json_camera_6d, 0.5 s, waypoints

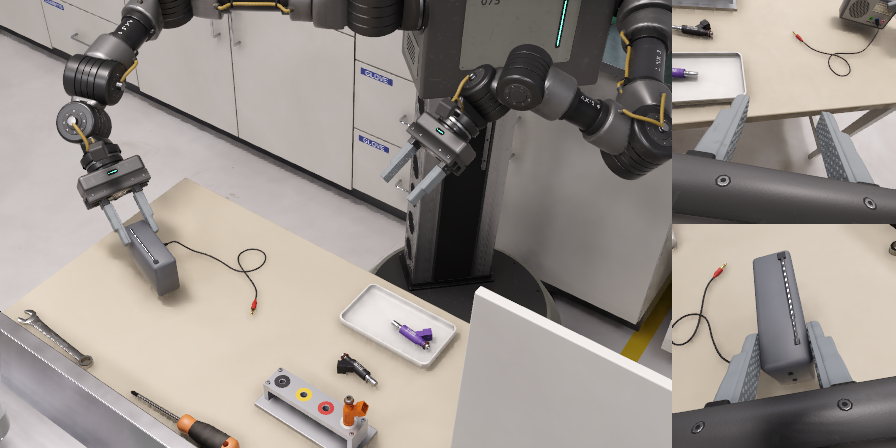R -330 14 1502, 47 88 -9, -82 39 -42, 40. L 109 -64 1489, -68 73 3, -57 -56 60, 60. Camera 1103, 0 -74 -67
{"right": {"position": [-0.330, 0.014, 1.502], "rotation": [0.334, -0.270, -0.903, -0.819, 0.390, -0.420], "gripper": 0.040}, "left": {"position": [0.109, -0.064, 1.489], "rotation": [-0.454, -0.396, -0.799, -0.574, -0.556, 0.601], "gripper": 0.060}}

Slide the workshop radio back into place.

{"right": {"position": [-0.351, 0.026, 1.514], "rotation": [0.334, -0.271, -0.903, -0.821, 0.386, -0.420], "gripper": 0.030}, "left": {"position": [0.109, -0.065, 1.488], "rotation": [-0.453, -0.396, -0.799, -0.573, -0.557, 0.601], "gripper": 0.060}}
